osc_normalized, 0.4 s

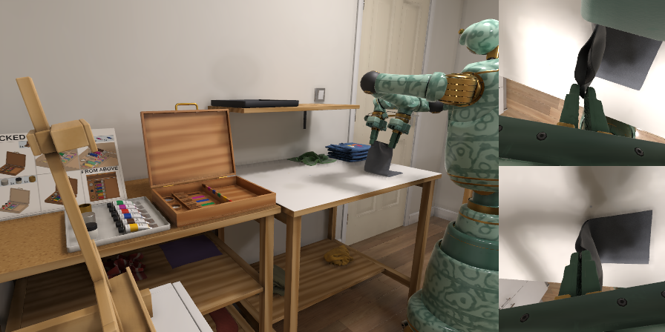R 491 103 157, -7 32 -95, 0 -95 -32, 3. L 381 101 154, 7 32 -94, 0 -95 -32, 9. Base. Camera -501 1449 397, 83 -51 -23, -52 -85 0

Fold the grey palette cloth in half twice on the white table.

[-0.001, 0.160, -0.043, 0.095, 0.000, 0.002, 1.00, -0.001, 0.162, -0.038, 0.107, 0.000, -0.002, 0.97, 0.000, 0.000, 0.000]
